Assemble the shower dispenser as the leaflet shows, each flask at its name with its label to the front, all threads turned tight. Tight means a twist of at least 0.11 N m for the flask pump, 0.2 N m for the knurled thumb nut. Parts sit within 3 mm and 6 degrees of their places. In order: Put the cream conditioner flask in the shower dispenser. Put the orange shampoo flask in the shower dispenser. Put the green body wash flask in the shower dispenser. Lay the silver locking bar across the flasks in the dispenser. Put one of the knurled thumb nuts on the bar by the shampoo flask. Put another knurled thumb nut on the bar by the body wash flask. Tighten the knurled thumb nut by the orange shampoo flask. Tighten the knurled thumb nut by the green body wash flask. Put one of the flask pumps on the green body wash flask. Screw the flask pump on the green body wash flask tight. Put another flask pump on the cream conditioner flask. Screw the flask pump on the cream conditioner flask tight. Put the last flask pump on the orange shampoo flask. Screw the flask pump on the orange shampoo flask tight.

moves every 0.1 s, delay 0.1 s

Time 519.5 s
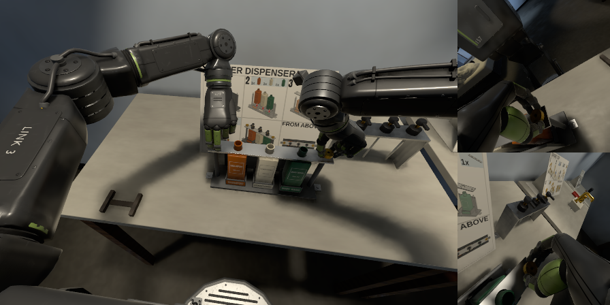C550 R563601333500600501598500519018t516531624i524564625m506563624r490543556l478542551e601531290 L491602342501600499502501600018t517469624i524436625m506436625r489457556l478458551e438549320 E507550

R498498501500518500500t504521493e484491507 L499498499501518501500
R498498501500512500500 L499499499500512501500
L500498499500505501500t498481493
Rm500489495 Lt498483494i499509497m500508497
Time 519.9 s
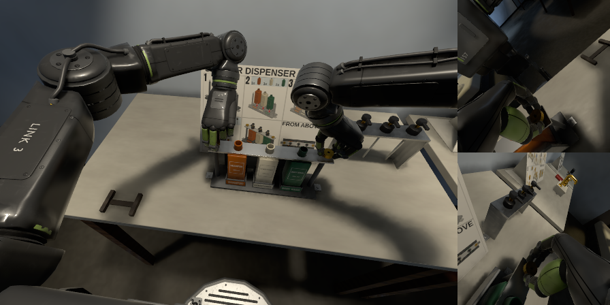C550 R563601333500600501600500498018t516531624i524564625m506563625r490543556l478542551e596529292 L491602342501600499523500597018t516469624i524436625m506436625r489457556l478458551e443547320 E507550

Lt498482494i499510497
Rt503517494i498490497m500491496 Lt499484495i499509497
Rt501507498i499496499m500496499 L500499499501499501500t500493498i499504499m500504499
R498498501500498500500t500499500i500501500m500501500 L499499499501498501500t500501500i499499500m500499500
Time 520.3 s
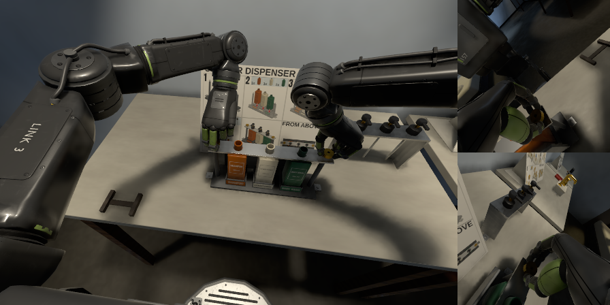C550 R563601333500600501600500498018t516531624i524564625m506563625r490543556l478542551e596529292 L491602342501600500523500597018t515469624i525436625m506436625r489457556l478458551e443547320 E507550

R498498501500496500500t500497500i500503500m500503500 L499498499501497500500t500503500i499497500m500497500
R498498501500495500500t500496500i500504500m500504500 L500499499500496500500t500504500i500495500m500496500
R499498500499492499500t500495500i500505500m500505500r500498504l500499503 L499499499500492500500t500505500i500495500m500495500r500500503l500501503
R499498499499486499500i500503500m500504500 L499499499500486500500i500496500m500497500r500501503
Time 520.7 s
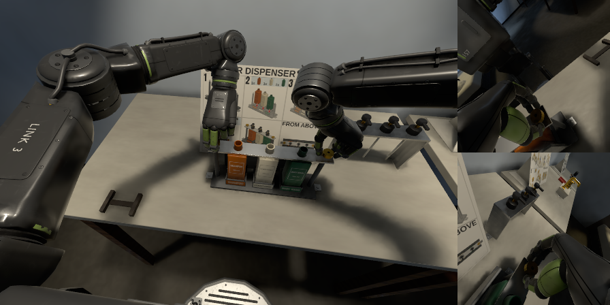C550 R563601333499600501600501504026t515527624i524568625m506568625r490543556l478542551e596529292 L491602342501600500517500599026t515473624i524431625m506432625r489457556l478458551e442547320 E507550

R499499499500471500500i499501500r500498507l501498506e513495489 L498499498500472500500i500499500r500502507l501502506e481499498
R500499499500455500500m501500500l500499504 L498499498500456500500r500501504l501501503
R500498498500447500500t500499501m500499500r500500504l500500503 L498498498501447500500l500500503
R500499497500446500500r500500502l500500502e537504466 L499499498500445500500r500500502l500500502e452498488
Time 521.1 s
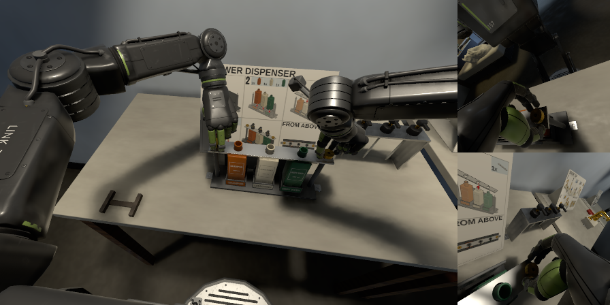C550 R563601333500600500585500553031t515524624i524570625m506571625r490540563l478540557e602527286 L491602342500600500467500594031t515476624i524429625m506430625r490459562l478460556e433547318 E507550

R500499498500446500500r500500502 L499499498500445499500
R500499499500446500500r500500502 L499499499500446499500r500500502e453492480
R501499499500450500500l501500501 L499499499500449499500r500500502l501500501
R501499499500455501500e522511468 L499499499500454499500e471484481
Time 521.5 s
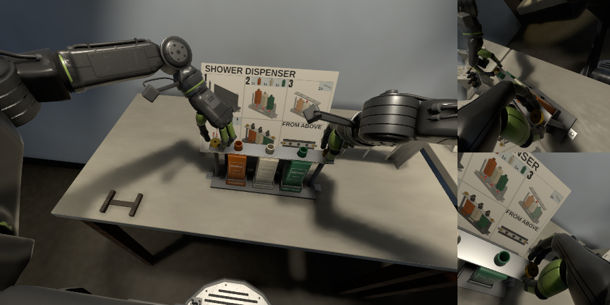C550 R563601333500600499519500598032t515523625i523570625m506570625r490540566l478540558e619531270 L491602342499600500408499540031t515476624i524429625m506430625r490459564l478460558e413545312 E507550

R501500500499459501500 L499499498500459499500
R501500500500463501500 L500499498501463500500r500501501l500501501e488474486
R501499500500467501500 L500499499501466500500e499466489
R501499500500468500500e505513496 L500499499500467499500
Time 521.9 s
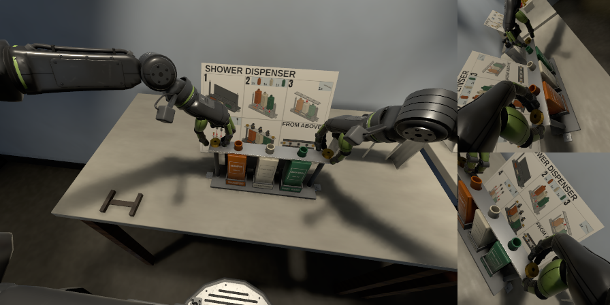C550 R563602333500600499461501592032t515523625i523570625m506570625r490541566l479540559e626535260 L491602342499600500402499481031t515476624i524429625m506430625r490460566l478461559e403536305 E507550

R500499500500470500500e505521501 L500499499500470499500e514460491
R500499500500473501500e503522504 L500499498500473500500e518465494
R500499500500474501500e501520506 L499498498500474500500e512481497
R500500499500474500500e499519509 L499499498500474500500e503500502
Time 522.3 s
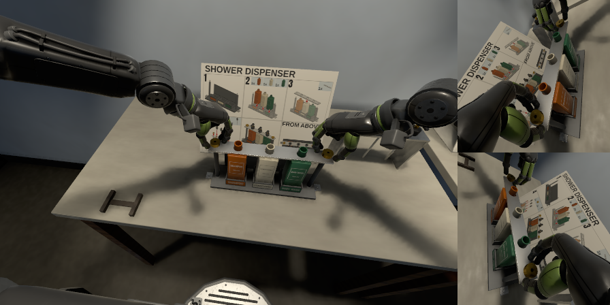C550 R563601333500600499425500567032t515523625i523570625m506570625r490541566l479540559e628542260 L491602342499600500419499441031t515476624i524429625m506430625r490460566l478461560e408520301 E507550

R499499499500470500500e496521514 L499499499500470500500e500515508
R498499499500462500500 L499499500500462500500e503525515
R499500499500455500500 L500499501500455500500e515521519
R499499500500450500500 L500499501501450500500
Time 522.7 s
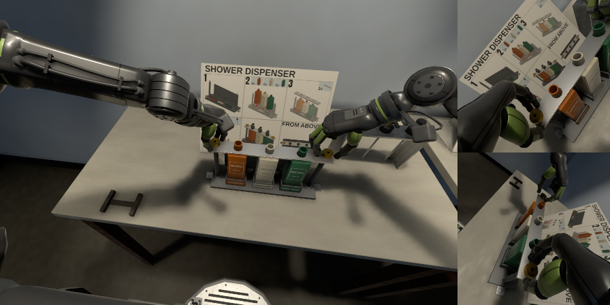C550 R563601333500600499402500521032t515523625i523570625m506570625r490541566l479540559e626550266 L491602342499600499458499409031t515476624i524429625m506430625r490460566l478461560e409525304 E507550

R500499500500447500500 L500499499501447500500e546496518
R500499500500446500500 L500498499500445500500
R499499499500446499500e465498539 L500499499500445500500e552498513
R498499499500445499500 L500500498500445501500e553497509
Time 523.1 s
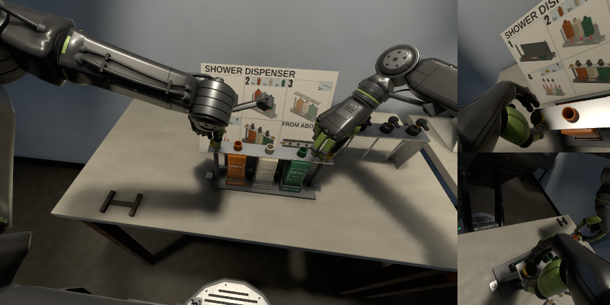C550 R563602333499600500416499445032t515523625i523570625m506570625r490541566l479540559e615552281 L491602342501600500536499407031t515476624i524429625m506430625r490460566l478461560e425526311 E507550

R498498499500444499500e463491531 L499499498500445501500
R499498499500445499500e464481525 L499499498499445500500e539508506
R499498500500450498500e468472518 L500499498499450500500
R500498500501470498500 L500499499500470500500
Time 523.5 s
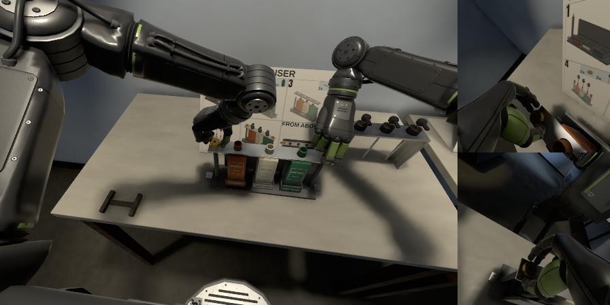C550 R563601333499600500483499401032t515523625i523570625m506570625r490541566l479540559e600548294 L491602342500600500593500463031t515476624i524429625m506430625r490460566l478461560e444526314 E507550

R500498499
R500499498500499499500
hold
L499499499
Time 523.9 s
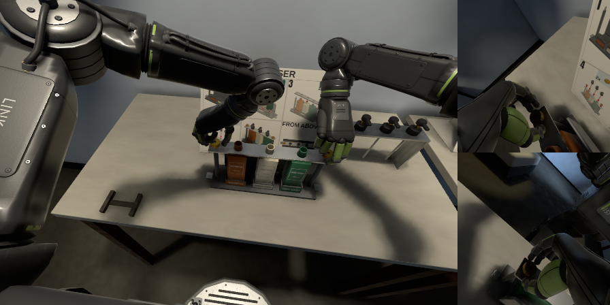C550 R563601333500600500501500400032t515523625i523570625m506570625r490541566l479540559e596543296 L491602342500600500598500480031t515476624i524429625m506430625r490460566l478461560e448528315 E507550

Rt500502500i500499500m500499500 Li500501500m500501500
R499499500500501500500t500506500i500495500m500495500 L498499499500501500500t500496500i500510500m500505500
R499498500500502500500 L498499498500502500500
R499498499501503500500t500506500i500495500m500495500 L498500497500503500500i500505500m500505500
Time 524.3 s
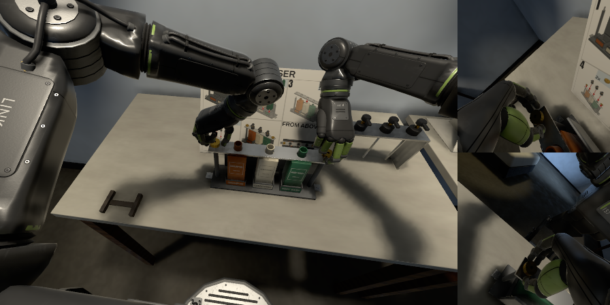C550 R563602333500600500500500400025t515527625i524568626m506567625r490541566l479540559e596543296 L491602342500600500598500478025t515474624i524435625m506433625r490460566l478461560e448528315 E507550

R499498499501504500500t500505500i500500499m500495500 L498500498500504500500t500497500i499500500m500505500
R500499499500507500500t500501499i500498499m500499499e500499500 L499499499500507500500t500496499i499504499m500502499
R500499499500512500500t501510497i499493498m500496498r500500498l500500499 L499499499500512500500t501487497i498509498m500505498r500499498l501499498
R499499499500525500500t502516495i499490498m500493497r500500497l500500497 L499499499500525500500t501484496i499511497m500506497r500500497
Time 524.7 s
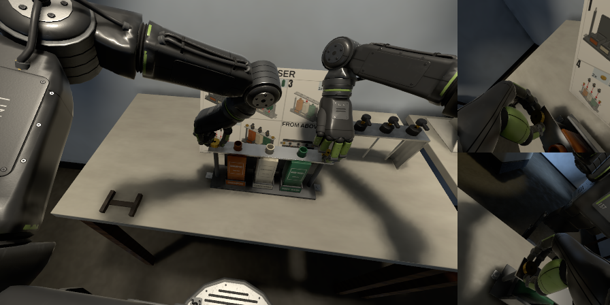C550 R563601333500600500491500400021t515530625i524567625m506565625r490541566l479540559e596543296 L491602341500600500595500470021t516472624i524436626m506437625r490460566l478461560e447527315 E507550

R499499499501542500500t502516495m500492497e520502487 L499499498500541500500l501499497
R500499499501552500500t502516495i498490498r500500497l501500498 L499499498500552500500t500484495i498511496m500507497r500500497
R499499498501555500500r500500497l501501498e533500472 L499500498500555500500t500483495i498511497r500500497l501500498e460493492
R499499498500555500500t502518494i498489497m500491497l500500498 L499500498499554500500t501482494i498512496m500508497r500500497l500500498
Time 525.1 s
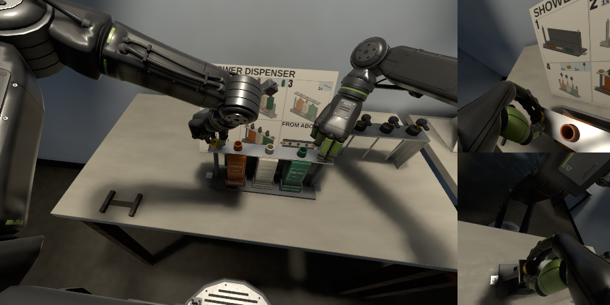C550 R563601333501600500433501426019t515531624i524565626m506564625r490540562l479540556e605544289 L491602341500600500558500419018t516471624i524437626m506437625r490460562l479460556e437525313 E507550

R499499498500555500500t503521493m500491497r500500497l500500498e532497463 L498500498499555500500t501481494i498513496m500509497r500500497l500500498e450502487
R499500498501555500500t503518494i499491497m500493497l500500498 L498500498500555499500t501481494l500500498
R499499498501555500500t503520493i498490497m499492497r499500497l500501498e526493461 L498500497500555499500r500499497l500499498e452511483
R498499498501549500500t503522493l500501498 L498500497500549500500t501482494l500499498
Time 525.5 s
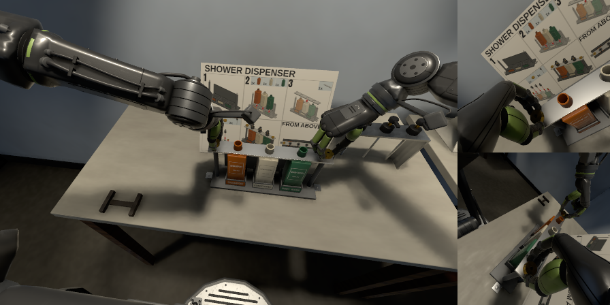C550 R563601333501600499400501500018t515530624i524564625m506563625r491540559l479540553e620542274 L491602341499600500479500402018t515470624i525437626m506437625r490460559l479460554e416525308 E507550

R498499498501540500500r500501498 L498500498499540500500t501484495r500499498l500499498e479501488
R498499499501535500500l500501499 L498500498498535499500t502485496i497513496m500509496r500499499
R498499499501532500500t504521493m500493497e501485489 L498500498499533499500t502486496i497512496r500499499l500499499
R498499499501530499500r499501499 L498500498499530499500r500499499e492513500
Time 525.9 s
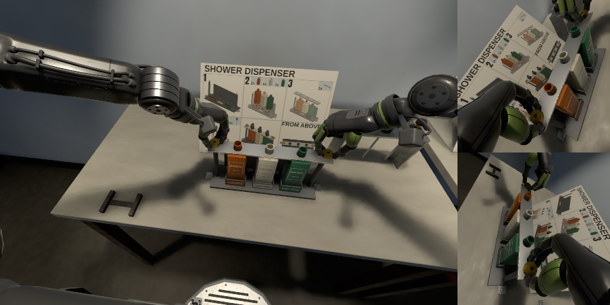C550 R563601333500600499418500557018t514530624i524564625m505563625r490541557l478541551e625538262 L490602342499600500427499432018t515470624i524437626m506436626r490459557l478459552e405526302 E507550

R498499499500530499500 L498500498499529499500t502486496m499508497r500499499e490524503
R497499499500529499500e498494500 L498500498499529500500r500499499
R497499499500531499500t504520493i499492497r500501499e501506502 L498500499499531500500
R498499499501534499500i499492498e501513507 L498500499499533500500
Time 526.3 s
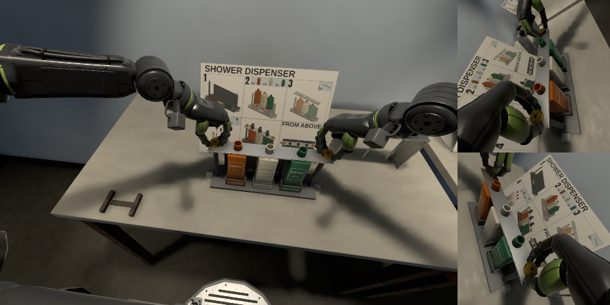C550 R563601333499600499451501587018t513530624i523564625m505563625r490542556l478542551e625532259 L491602342499600501404499471018t515470624i524437626m505437625r490457556l478458551e401534302 E507550

R497499500501535499500e498514514 L498500498499535499500
R497499500501539499500t506521493r500501500e493512522 L498500499499540500500
R497499500500546499500 L498500499499546501500
R497498501500552499500 L498500499500551500500
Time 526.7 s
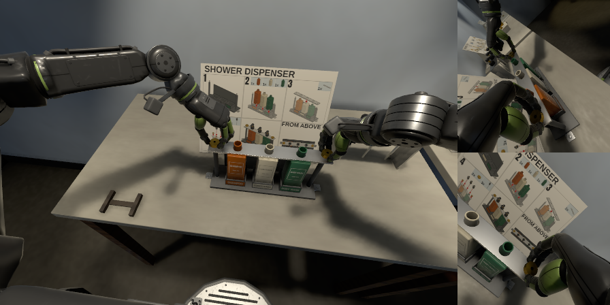C550 R563602333498600499506501600018t514531624i524564625m505564625r490543556l478542551e625538263 L490603342499600501404499527018t515471624i524437626m505437625r490457556l478458551e405544308 E507550

R496498501500554498500e464488547 L498500499500554500500e545511521
R496498501500555498500e459487546 L498500500500555500500t502486496i499510497m501506498
R497498502501555498500e458489541 L499499500500555501500t502485495i499511497m501507497
R497498502500555498500 L499499500500555501500
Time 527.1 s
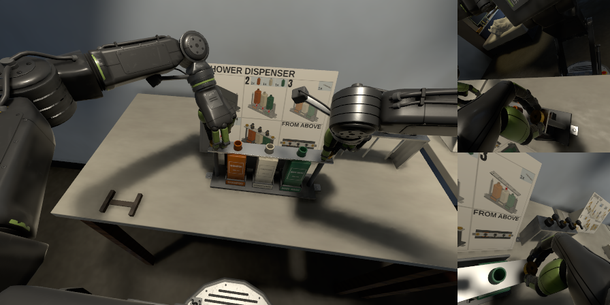C550 R563602333498600500577502564018t514531624i524565626m505564625r490543556l478542551e612534280 L491603342501600500453500588018t515471624i524438626m506437625r490457556l478458551e423549317 E507550

R498498502500555498500t505519494i498490497e460493529 L498500499500555501500e546496507
R498498502500545498500e466487520 L498499500500544501500t501490498i498508498m500504499
R498497501500523498500 L498499500500522501500t501487497m499504499
Lt502488497i498508497
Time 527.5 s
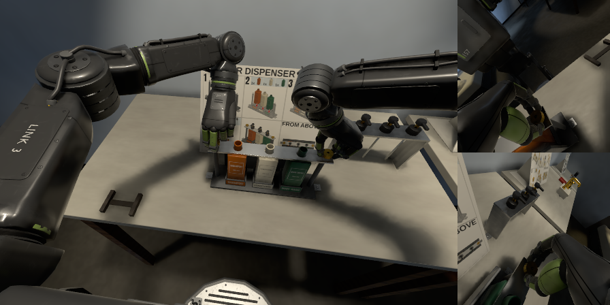C550 R563602333499600500600501499018t514531624i523565626m505564625r490543556l478542551e596530292 L491603342500600500521500598019t515472624i524438626m506437625r490457556l478458551e441548320 E507550

L499499499500501500500m500505498
hold
Lt502489497
Rt503511497i499494498m500495498 L499499499501499500500t501494499i499505499m500502499
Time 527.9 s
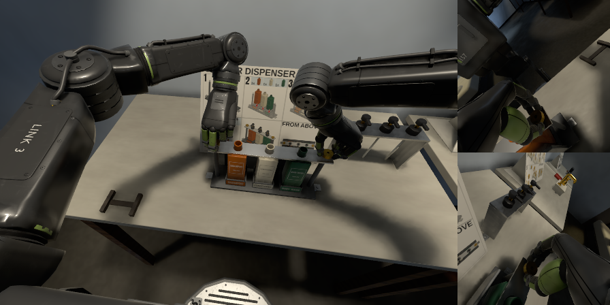C550 R563602333500600500600500497018t515531624i523565626m505564625r490543556l478542551e595529292 L491603342500600499524501597019t515472624i524438626m506437625r490457556l478458551e443548320 E507550

R498498501500498500500t500501500i500499500m500499500 L498499500501498500500t500499500i500501500m499500500
R498498501500496500500t500498500i500502500m500502500 L498499500500497500500t500502500i500498500m500498500
R499498501500496499500t500496500i500504500m500504500 L499499500500496500500t500504500i500496500m500496500
R499498501500494499500t500493500i500505500m500506500r500499502l500499501 L499500499500493500500t500506500i500492500m500493500r500501502l500501501
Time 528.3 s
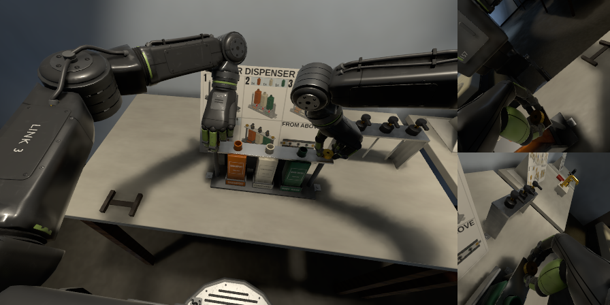C550 R563602333499600500600501500022t514529624i524567626m505566625r490543556l478542551e596529292 L491602342500600500520500598022t515473624i524436626m506435626r490457556l478458551e442548320 E507550

R499498500500489500500t501494500i500503500m501506500r500497503l501498503 L499500499500489500500t500503500i499493500m500493500r500501504l501502503e494500499
R499498499500478500500t501497500m501502500r500497504l501497504 L499499498500478499500i499496499m500497500r500503505l501502506
R500498498500461500500r500499506l501499505e519493483 L499498498501462499500i500500499r500501506l500500504e471500496
R500499498500449500500r500500505 L498499498501450500500l500500502
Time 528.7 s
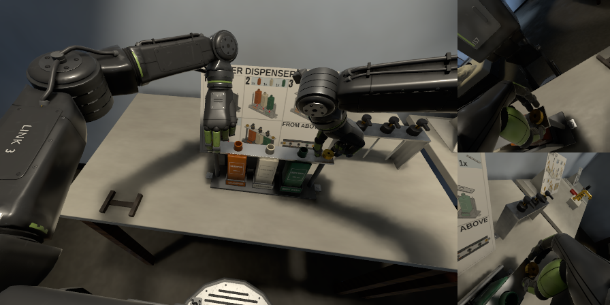C550 R563602333499600500596501526032t515523624i523571626m506572625r490540560l479539555e598529290 L491603342500600500494500600033t515477624i523429625m506429626r490460560l479460555e439548319 E507550

R499498498500446500500m500499500r500500504l500500502 L498499498500445500500r500499503l500500502e451498488
R500499498500445500500l500500502 L499499498500444499500r500500502
R500499499500445500500r500500502e538512459 L500498498500445499500r500500502e452493482
R501499499500448500500l500500502 L500499498500448499500l500500501
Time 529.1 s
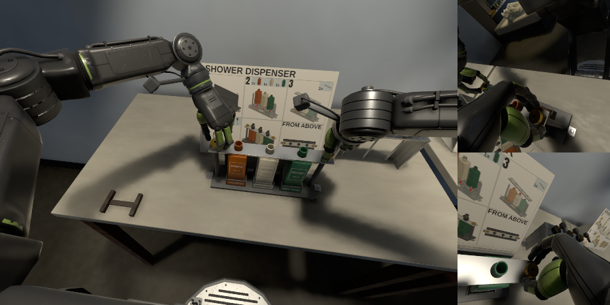C550 R563602333500600499546501589032t515523624i523571626m506570625r490540565l479539558e613529277 L490603342499600500423499563032t515477624i524430625m506429625r490460565l478460558e419547315 E507550

R501499499500453500500 L500499498500453499500e466486480
R501500499500457501500 L499499499501456499500r500500501
R501499500500462501500 L499499499501461499500e485476485
R501499500500466501500 L500499499500466499500l501501501e495469488
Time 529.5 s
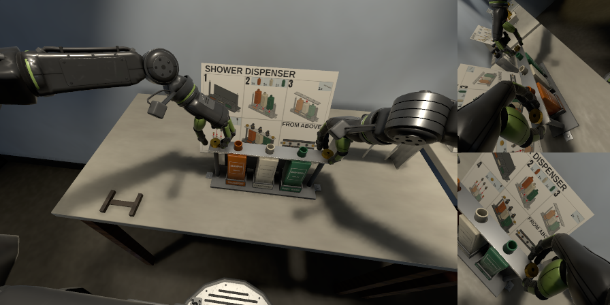C550 R563602333500600499478501598032t515523624i523571626m506570625r490540566l478539560e625534262 L490603342499600500400499499032t515477624i524430625m506429625r490460566l478460559e404541307 E507550

R501499501500468501500 L500499499500468499500
R501500501500470501500e504515499 L500499498501469500500
R500499500500472500500e504522502 L499499498500471500500e513468493
R500499499500473500500e502522505 L500498498500474500500e508484497
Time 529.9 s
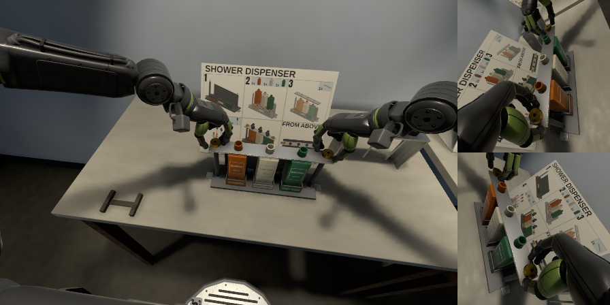C550 R563601333500600499436501577032t515523624i523571626m506570625r490540566l478539560e627539259 L490603342499600500412500453032t515477624i524430625m506429625r490460566l479461560e405526302 E507550

R499499499500473500500e500520508 L500499498500474500500e503500502
R499499499500472500500e498520511 L499499499500472500500e500511506
R499500500500465500500e493519519 L499499500500464500500
R499500500500458500500 L499499501501457499500
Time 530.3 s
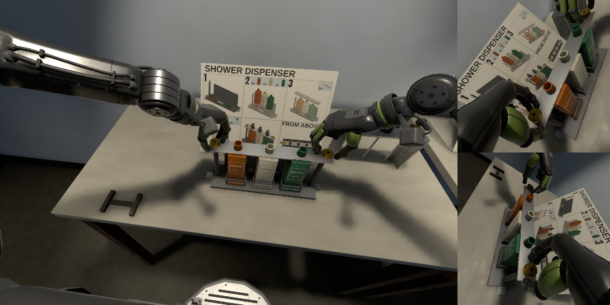C550 R563601333500600499410501543032t515523624i523571626m506570625r490540566l478539560e627548262 L490603341499600499439499421032t515477624i524430625m506429625r490460566l479461560e407524302 E507550

R500499499500452500500 L500499500501452500500
R500499499500448500500 L501499499500448500500
R499499500500445500500 L501498499500445500500e552494517
R499499500500445500500e465495541 L500499499500445501500
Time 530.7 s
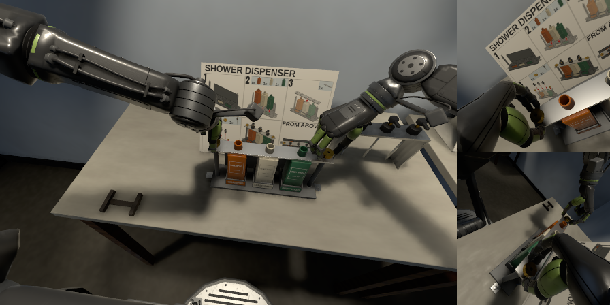C550 R563601333500600500404500471032t515523624i523571626m506570625r490540566l478539560e620552276 L491602341501600500508500400032t515477624i524430625m506429625r490460566l479461560e419523308 E507550

R498499499500445499500 L499499499500444501500
R498498499500445499500e463495533 L499499499500444500500e545507510
R499499499500445498500e464486528 L499499498500445500500
R499498500500445498500e465472521 L500499498499446500500
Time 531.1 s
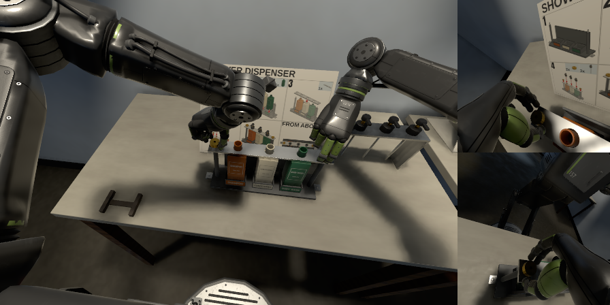C550 R563602333499600500457499410032t515523624i523571626m506570625r490540566l478539560e605551290 L491602342500600501580500439032t515477624i524430625m506429625r490460566l479461560e439523313 E507550

R500498500500461498500e475476513 L500500498499462500500
R500497499500484499500 L499499498500484500500
R500498498500497499500
L500499499500500500500
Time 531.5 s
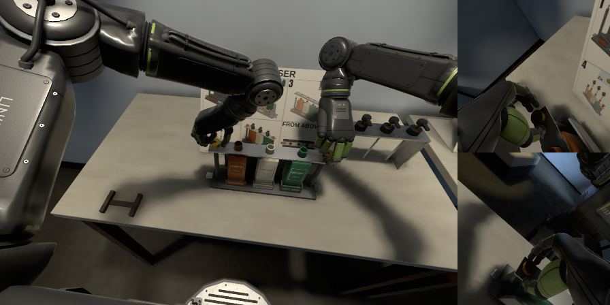C550 R563601333499600500501500400032t515523624i523571626m506570625r490540566l478539560e596543296 L491602341500600500598500480032t515477624i524430625m506429625r490460566l479461560e449527315 E507550

hold
Rt500502500i500496500m500498500 Lt500498500i500501500m501503500
R499499500500501500500t500505500i500494500m500495500 L499500500500501500500t500495500i500510500m501505500
R499499499500502500500i500494500 L500500500500502500500t500495500m500505500
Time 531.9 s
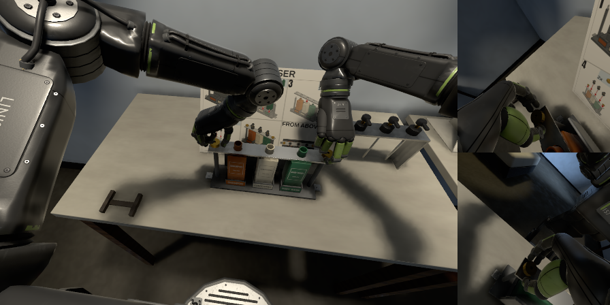C550 R563601333500600500501500400029t515525624i523569626m506569625r490540566l478539560e595543296 L491602341500600500598500480030t515476624i524430625m506431626r490460566l479461560e448527315 E507550

R499499498501503500500t500504500i500499499m500495500 L501499500500503500500t500495500i499505500m500506500
R499499499501504500500t500504500m500495500 L500499499500504500500t500498500i499500500m500505500
R499499500500508500500t500504500m500498500 L500499499500508500500t501494499i499504499m500503499r500500499l500500499
R499500499500513500500t500504499i500496500m500497499e503500498 L500499499500513500500t501487496i499509497m499506496r500500497l500500497
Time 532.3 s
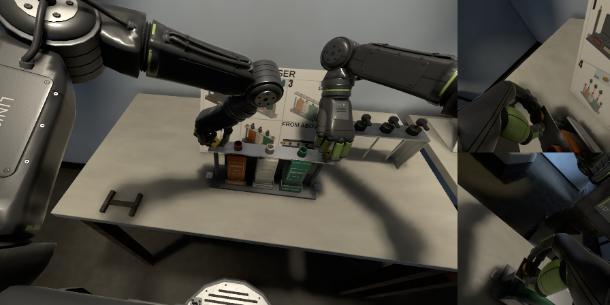C550 R563601333500600500495500400022t515529624i524567625m506565626r490540566l478539560e596543296 L491603342500600500597500475021t515472625i524436626m507436626r490460566l479461560e449527315 E507550

R500500499501527500500t501511496i499491498m500493496r500500497l501500498 L499500499500527500500t501483495i499511497m499508496l501500497
R501499499501543500500t502515495i499490498m500491496e521502485 L499499499500543499500t501486496i499509497m500506497r500500497e475489495
R501500498500552500500t502516495i498490497r500500497l501500497 L499499499500552500500t501485496m500506498r500500497l501499497
R500499498500555500500t504518494i498489497m499491497r500500497l501500497e533500472 L499499499500554500500t501482494i498510497m500507497
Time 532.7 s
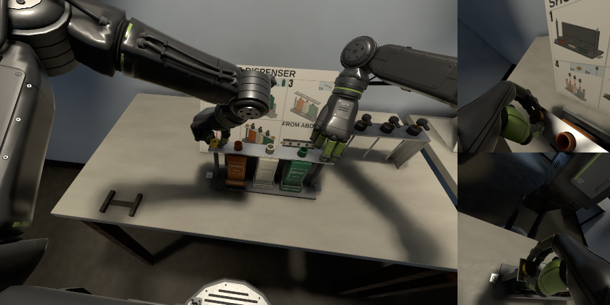C550 R563601333500600500448501415018t514531624i524565625m507563625r490540564l479539558e602543292 L491603342500600500572500431019t515471624i524438625m506437625r490460563l479461556e442524314 E507550

R500499498500555500500t505521492i498489496m499491496r500500497 L499499498500554500500t502480493i498510497m500508497r500500497l500500498
R500500498501555500500t505522492r500500497l500500498e533497462 L499499498500555500500t502479492i498511496r500500497l500500498e450502488
R499499497501555500500i498489497r500500497l500500498 L498500499500554500500t502480493l500500498
R499499497501555500500m500492497l500500498e526493460 L498499499500554500500r499499497l500499498e453509483
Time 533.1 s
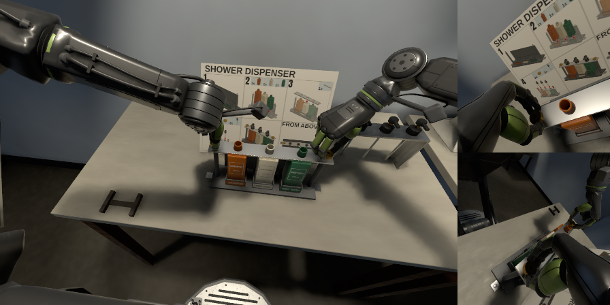C550 R563602333501600500402501481017t514531624i524565625m506562624r490540560l479539555e616543278 L491603341499600500498500400018t515470624i524438625m506436625r491460559l479460553e423523309 E507550

R498499497501548501500t506522492r500501497l500501498 L499499499500548499500t502479493m500509496e465504484
R498499497501539501500 L499499499499539499500l500499499e480499488
R498499498500534500500e505485483 L499500499499534500500r500499499l500499499
R498499498500532500500r499501499l500501499 L499500499500532500500t502480493
